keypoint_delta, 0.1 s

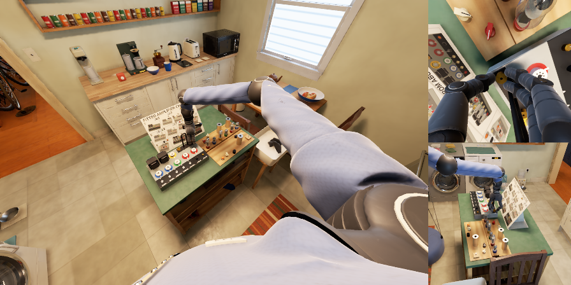R -159 808 724, 1 100 1, 13 1 -99, 16, tips 0 -20 177, 15 19 179, -15 19 178. Base. Head -17 49. Camera 1736, 1 76 65, 100 -1 0

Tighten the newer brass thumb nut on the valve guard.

R498498500480500501521499495t500494499i500506499m500506500 B500500500
